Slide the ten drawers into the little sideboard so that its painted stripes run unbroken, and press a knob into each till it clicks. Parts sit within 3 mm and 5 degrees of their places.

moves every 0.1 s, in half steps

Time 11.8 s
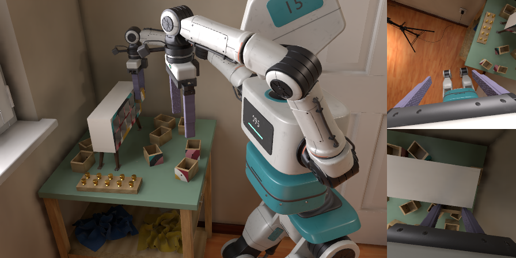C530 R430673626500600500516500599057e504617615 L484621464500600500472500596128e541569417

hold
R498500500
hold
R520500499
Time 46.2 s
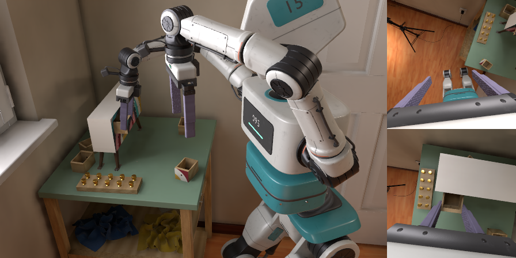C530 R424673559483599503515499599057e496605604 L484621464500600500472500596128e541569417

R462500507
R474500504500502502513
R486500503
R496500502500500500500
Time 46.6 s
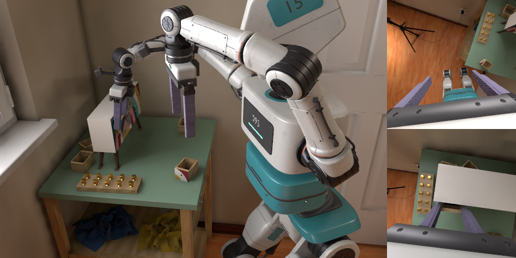C530 R419673560483598503516500599065e493604600 L484621464500600500472500596128e541569417

hold
R502500500
R516500497e507508512
R530500494
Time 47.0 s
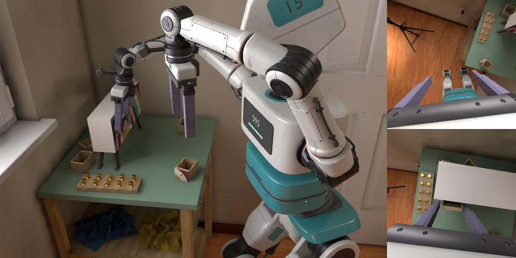C530 R421673560483598503516499599070e493605601 L484621464500600500472500596128e541569417

R538500493
R536498499
R528498524
R515498545
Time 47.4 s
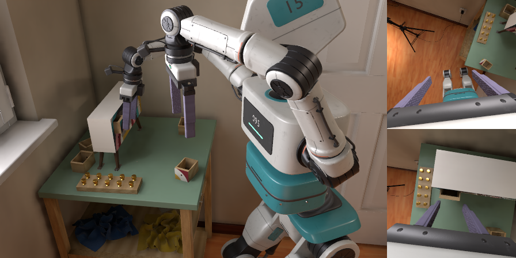C530 R428672563483598503516500599070e498607607 L484621464500600500472500596128e541569417

R491498537
R471498518
R462500507
R462500505
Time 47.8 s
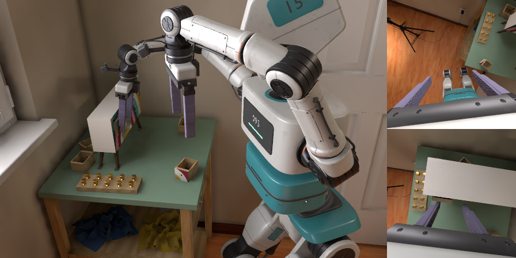C530 R423672567483599503516500599070e497607606 L484621464500600500472500596128e541569417

R472500504
R484500503
hold
hold
hold
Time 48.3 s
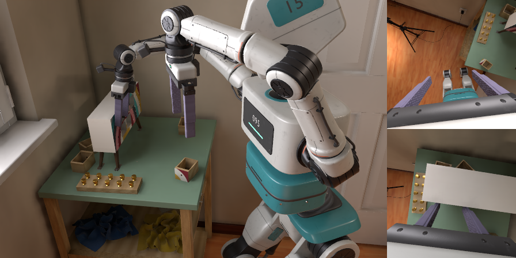C530 R419672567483599503516500599070e495606604 L484621464500600500472500596128e541569417

hold
R506500498500494500504
R518504493500484500500
R529508486500464500500
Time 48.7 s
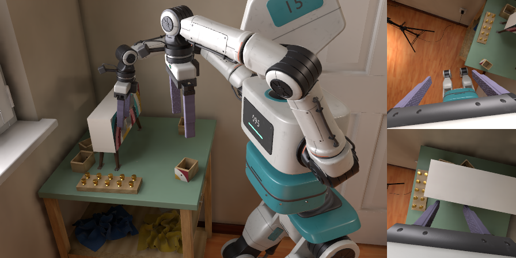C530 R422673566483598502506500600074e496607605 L484621464500600500472500596128e541569417

R537514479500442500500
R542518473500422500500
R544520469500408500500e518534527
R544520467500402500500
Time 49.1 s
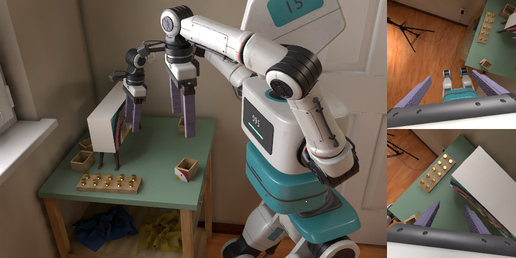C530 R431676560484598491447499585074e501613611 L484621464500600500472500596128e541569417

R544522469500400498500
R546522469500400498500
R548522468500400498500
R546522471500402500500
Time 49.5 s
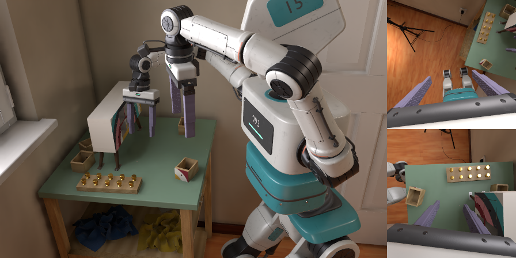C530 R441681553495599484403499525074e502616613 L484621464500600500472500596128e541569417

R546522473500402500500e492512499
R546522473500400500500
R546522475500400500500
R546520475500400500500
